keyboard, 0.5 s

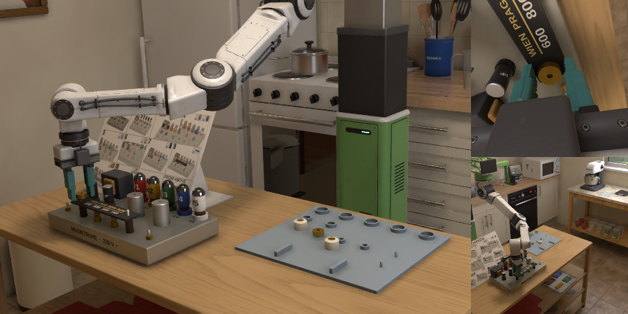R -396 503 1522, 0 100 0, -83 0 -55, 36. Base. Camera 608, -1 27 96, 100 5 0

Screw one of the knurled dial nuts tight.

> q13 x14
